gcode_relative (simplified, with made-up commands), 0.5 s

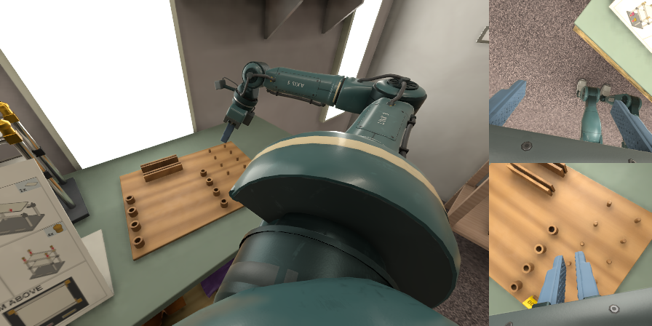R 355 -533 145, 41 15 -90, 24 -97 -6, 14. L 415 339 191, 0 0 -100, 0 -100 0, 110. Base. Head -64 38. Camera 67 -77 461, 34 -71 -62, -90 -44 0

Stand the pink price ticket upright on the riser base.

T1 G91 G1 X-114.3 Y-24.4 Z-50.6 A8.6 B-21.3 C25.1 S13.9
